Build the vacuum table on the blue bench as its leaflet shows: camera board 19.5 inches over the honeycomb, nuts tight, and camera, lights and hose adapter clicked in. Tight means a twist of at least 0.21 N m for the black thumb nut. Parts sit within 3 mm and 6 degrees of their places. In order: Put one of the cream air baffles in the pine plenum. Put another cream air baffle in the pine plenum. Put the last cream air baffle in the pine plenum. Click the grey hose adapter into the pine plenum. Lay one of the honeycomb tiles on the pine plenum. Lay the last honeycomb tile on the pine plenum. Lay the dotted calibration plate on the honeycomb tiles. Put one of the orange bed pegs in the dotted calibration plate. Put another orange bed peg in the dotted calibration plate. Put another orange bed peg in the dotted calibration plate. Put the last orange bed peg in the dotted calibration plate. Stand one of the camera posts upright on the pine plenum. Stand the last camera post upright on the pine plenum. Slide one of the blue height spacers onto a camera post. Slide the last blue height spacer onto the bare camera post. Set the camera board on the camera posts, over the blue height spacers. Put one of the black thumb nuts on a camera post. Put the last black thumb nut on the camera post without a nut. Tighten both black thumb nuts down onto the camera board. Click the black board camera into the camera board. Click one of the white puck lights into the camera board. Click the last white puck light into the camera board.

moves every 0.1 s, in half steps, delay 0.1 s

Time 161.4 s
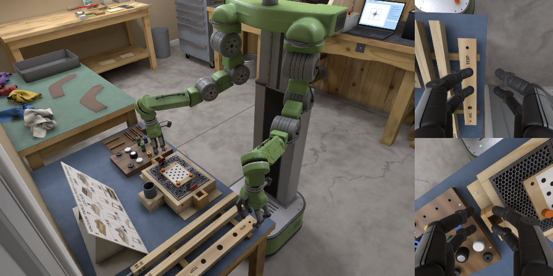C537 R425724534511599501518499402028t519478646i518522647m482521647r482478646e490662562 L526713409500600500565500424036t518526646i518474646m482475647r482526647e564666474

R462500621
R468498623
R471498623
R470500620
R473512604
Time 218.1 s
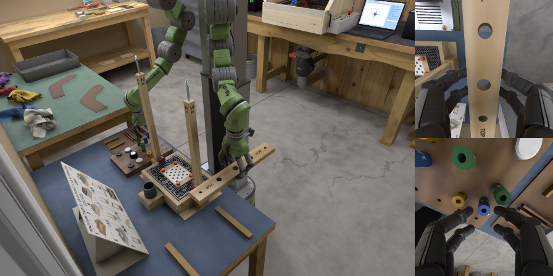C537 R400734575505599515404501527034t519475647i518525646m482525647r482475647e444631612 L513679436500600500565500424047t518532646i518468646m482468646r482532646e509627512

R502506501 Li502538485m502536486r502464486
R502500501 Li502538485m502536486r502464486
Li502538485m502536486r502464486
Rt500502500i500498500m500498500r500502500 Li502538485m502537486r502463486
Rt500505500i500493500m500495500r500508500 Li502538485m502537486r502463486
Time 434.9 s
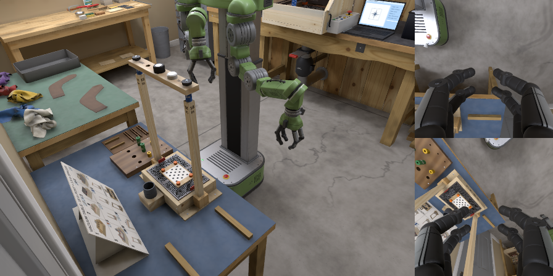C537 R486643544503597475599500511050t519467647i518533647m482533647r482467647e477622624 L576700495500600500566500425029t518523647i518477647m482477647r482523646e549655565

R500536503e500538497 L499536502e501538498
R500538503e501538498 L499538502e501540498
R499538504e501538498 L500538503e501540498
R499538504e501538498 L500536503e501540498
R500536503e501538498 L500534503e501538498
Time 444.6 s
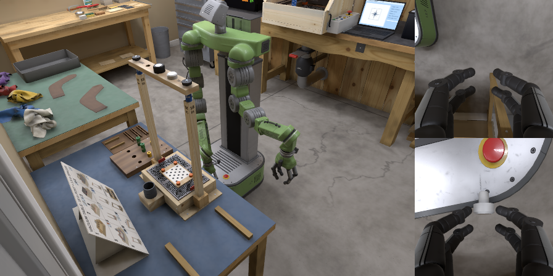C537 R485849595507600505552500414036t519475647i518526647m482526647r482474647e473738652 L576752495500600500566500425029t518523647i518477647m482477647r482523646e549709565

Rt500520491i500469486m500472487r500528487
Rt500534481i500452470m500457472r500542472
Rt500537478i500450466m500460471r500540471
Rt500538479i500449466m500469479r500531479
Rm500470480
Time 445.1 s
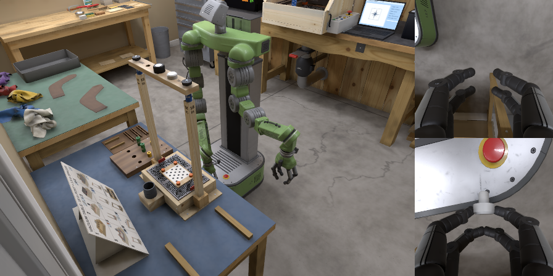C537 R485849595507600505552500414028t519479646i518523646m482505639r482495639e473738652 L576752495500600500566500425029t518523647i518477647m482477647r482523646e549709565

Rt499537479i500448465m500469479r500531479
hold
Rt499536480i500449467m500471479r500530479
Rt500535482i500450469m500472481r500529480
R500496503t501534482i500451470r500528481
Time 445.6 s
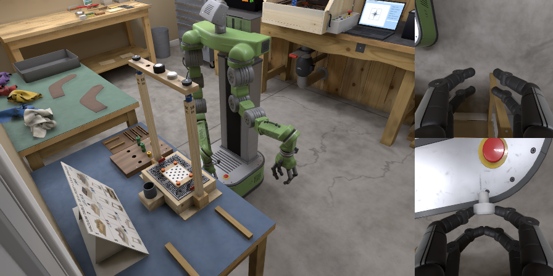C537 R485849595507600505552500414028t518479646i518523646m482505640r482495640e473738652 L576752495500600500566500425029t518523647i518477647m482477647r482523646e549709565

R500482503m500473482r500527481
R500470500t500533483i500452471m500474483r500527482
R501464498r500526482
R500462500
R500462500
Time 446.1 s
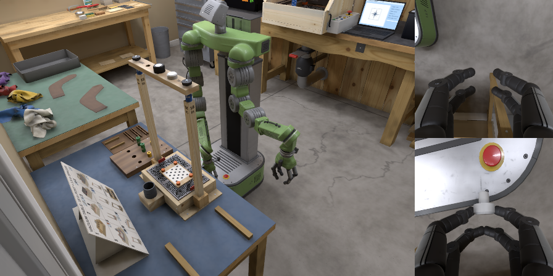C537 R485843595507600504552500414028t518479646i518523646m482505640r482495640e473737655 L576752495500600500566500425029t518523647i518477647m482477647r482523646e549709565

R499464502i500453472r500526483
R499468502
R500474500
R500484500
hold
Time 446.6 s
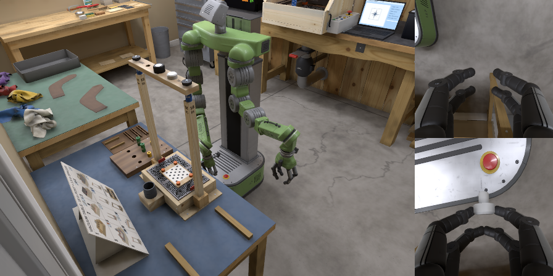C537 R485834595507600504552500414028t518479646i518523646m482505640r482495641e472735660 L576752495500600500566500425029t518523647i518477647m482477647r482523646e549709565

hold
hold
R502498501 L500496503
R502492501e501494498 L500490503e500494500
R500484500e500486497 L500484503e500486500
R500478500e500482497 L500478500e500480500
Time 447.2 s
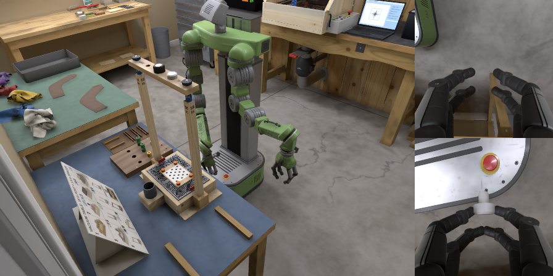C537 R485833595507600505552500414028t518479646i518523646m482505640r482495641e472734660 L576751495500600500566500425029t518523647i518477647m482477647r482523646e549708565

R499472502e499480502 L499472502e501476498
R500468503e500476503 L500466503e501472498
R500468500t501532484i499453472e500472500 L500464503e501470498
R500470500e500472497 L502468501e501472498
R499472502e500474497 L500472500e500474500
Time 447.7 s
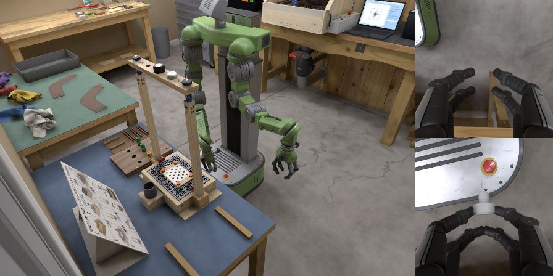C537 R485825595508600505552500414028t519479646i518523646m482505640r482495641e472728660 L576743495500600500566500425029t518523647i518477647m482477647r482523646e549701565

R500474503e501474498 L499472502e500474500
R500474503e501474498 L500472503e500474500
R500472500e501474498 L500470503e502472501
R500472500e500474497 L500472503e500474500
R500474500e500474497 L500474503e500476500
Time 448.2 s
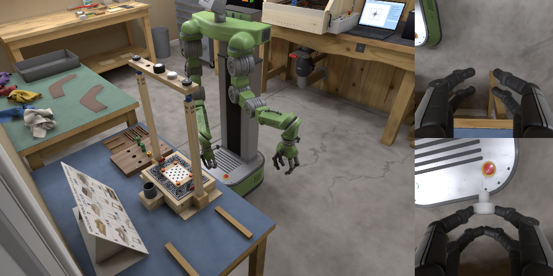C537 R485818595507600505552500414028t519479646i518523646m482505640r482495641e472720660 L576736495500600500566500425029t518523647i518477647m482477647r482523646e549694565

R500474503e501474498 L502474501e500476500
R500470503e500474500 L500470500e501472498
R499470502e500472500 L499468502e500472500
R499472502e500472497 L500470503e500472500
R500472500e500472497 L500470503e502472501
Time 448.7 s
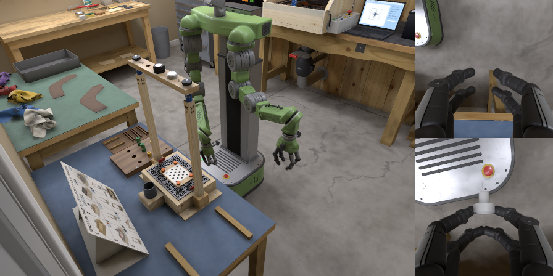C537 R485810595507600505552500414028t519479646i518523646m482505640r482495641e472713661 L576728495500600500566500425029t518523647i518477647m482477647r482523646e549686564

R502472501e500474497 L500470503e500472500
R502474501e500474497 L500474503e500474500
R499472502e500474497 L500472503e500474500
R499470502e500474500 L499470502e501474498
R502472501e501474498 L499472502e501474498
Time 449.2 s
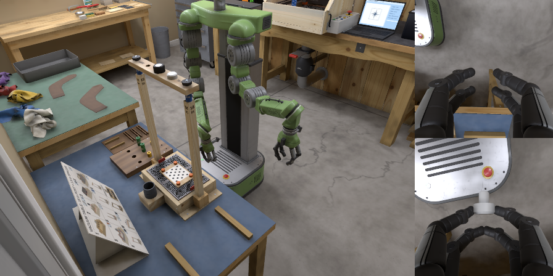C537 R485802595507600505552500414028t519479646i518523646m482505640r482495641e472705660 L576721495500600500566500425029t518523647i518477647m482477647r482523646e549679565

R502474501e500474497 L500472503e500474500
R499474502e500474497 L500472503e500474500
R499472502e500474500 L502470501e501474498
R500472503e500474500 L500472503e501474498
R502474501e500474497 L500474503e500476500
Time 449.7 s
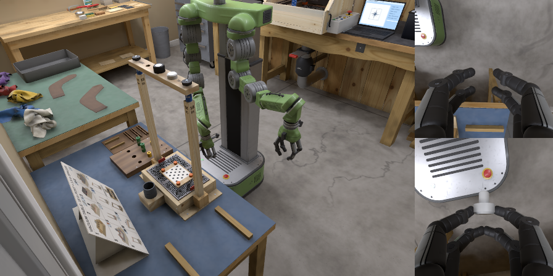C537 R485795595507600505552500414028t519479646i518523646m482505640r482495641e472698660 L576713495500600500566500425029t518523647i518477647m482477647r482523646e549671564

R500472500e500474497 L499472502e500474500
R499472502e500474497 L499470502e500474500
R499476502e500474497 L500472503e500474500
R500474503e501476498 L500472503e500474500
R502472501e500476500 L500472503e501474498
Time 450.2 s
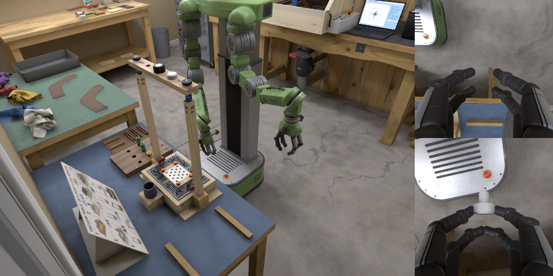C537 R485788595507600505551500414028t519479646i518523646m482505640r482495641e472691660 L576706495500600500566500425029t518523647i518477647m482477647r482523646e549664565

R502474501e500476497 L500474503e501476498
R499476502e500476497 L500474503e500476500
R499476502e500476497 L500474503e500476500
R499476502e500476497 L500474503e500476500
R502472501e500476500 L500472503e501476498
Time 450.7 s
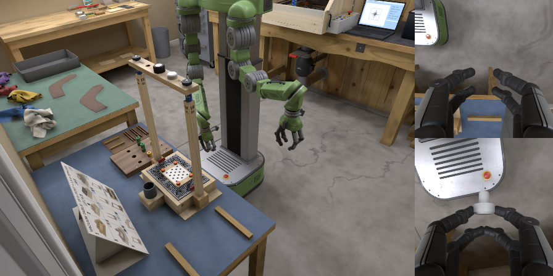C537 R485782595507600505552500414028t519479646i518523646m482505640r482495641e472684660 L576700495500600500566500425029t518523647i518477647m482477647r482523646e549657565

R502472501e500476500 L499472502e501476498
R500474503e500476497 L499474502e501476498
R499476502e500476497 L500476503e500476500
R499478502e500476497 L500476503e502476501
R500474503e500476497 L500472503e501476498
